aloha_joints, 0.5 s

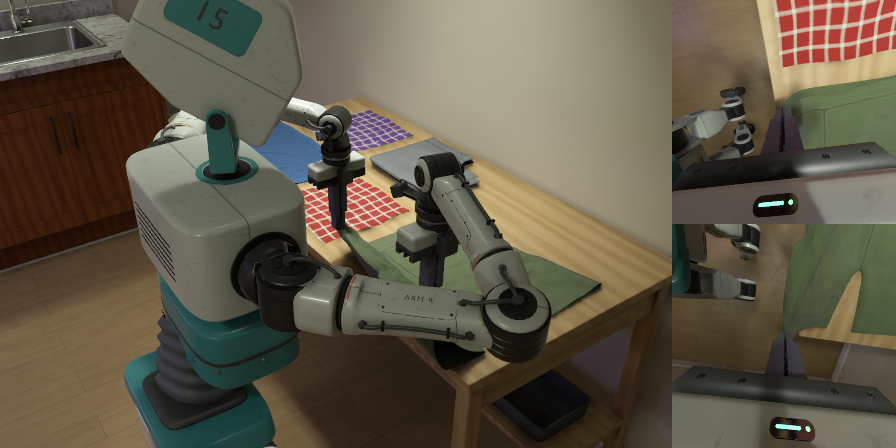R joints 90 50 -73 125 100 -104 -15, 352 -191 998, -1 0 -100, 100 2 -1, 2. L joints 100 55 -104 110 -86 82 -35, 432 252 910, 0 -1 -100, 100 2 0, 4. Torso joints 353. Base. Camera -295 -944 1771, 44 73 -53, 85 -53 -2
[1.747, 0.957, -1.819, 1.923, -1.508, 1.433, -0.605, 0.03, 1.567, 0.880, -1.275, 2.180, 1.745, -1.812, -0.269, 0.02, 0.353, 0.000, 0.000, 0.000]

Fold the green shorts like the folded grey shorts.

[1.772, 0.900, -1.797, 1.810, -1.469, 1.474, -0.661, 0.01, 1.722, 0.796, -1.381, 1.935, 1.784, -1.811, -0.415, 0.01, 0.353, 0.000, 0.000, 0.000]
